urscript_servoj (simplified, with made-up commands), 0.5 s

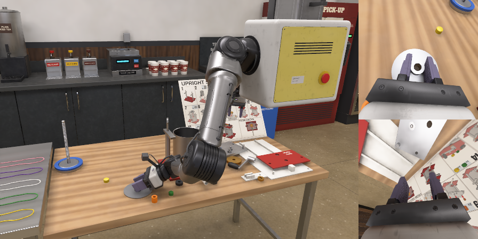R joints 95 17 -126 111 80 -56 134, 411 -50 188, 1 0 -100, 61 79 1, 48. L joints -45 27 4 110 -44 -67 -73, 165 532 30, 31 83 -47, 94 -35 0, 29. Torso joints 435. Base. Camera -780 709 631, 89 -33 -33, -35 -94 1
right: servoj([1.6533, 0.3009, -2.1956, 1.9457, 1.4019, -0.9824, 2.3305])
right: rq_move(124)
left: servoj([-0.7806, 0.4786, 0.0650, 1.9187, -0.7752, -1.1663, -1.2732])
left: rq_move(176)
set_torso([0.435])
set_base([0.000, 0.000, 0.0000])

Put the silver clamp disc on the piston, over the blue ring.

right: servoj([1.6533, 0.3002, -2.1951, 1.9443, 1.4026, -0.9824, 2.3297])
left: servoj([-0.8221, 0.5596, 0.1724, 2.0942, -0.6140, -1.2609, -1.4054])
left: rq_move(205)
